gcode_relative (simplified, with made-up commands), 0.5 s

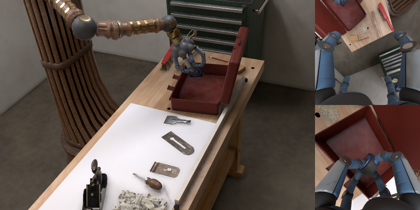R 826 -87 158, 38 16 -91, 37 -93 -1, 25, tips 0 -21 177, 42 0 178, 0 24 178, -38 0 178. L 797 267 539, 1 -1 -100, -95 -30 0, 195, tips 0 110 179, 110 0 179, 0 -110 179, -110 0 179. Camera 1498 -1628 1215, -41 68 -61, 89 45 -9

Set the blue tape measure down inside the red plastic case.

T1 G91 G1 X49.2 Y5.5 Z-76.4 A0.1 B0.1 C-8.1 S10.5
T2 G91 G1 X0.4 Y0.8 Z-0.3
